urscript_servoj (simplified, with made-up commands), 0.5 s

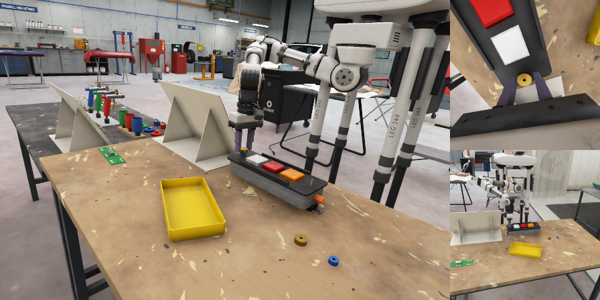R joints 81 103 -100 126 -85 74 -40, 609 -135 98, 1 0 -100, 99 -12 1, 36. Torso joints 680. Base. Camera 1220 461 407, -62 -70 -36, -76 65 6
servoj([1.4190, 1.8023, -1.7494, 2.1932, -1.4881, 1.2885, -0.7039])
rq_move(170)
set_torso([0.680])
set_base([0.000, 0.000, 0.0000])

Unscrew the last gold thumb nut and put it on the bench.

servoj([1.4077, 1.8381, -1.7668, 2.1898, -1.4648, 1.2611, 0.3881])
set_torso([0.679])
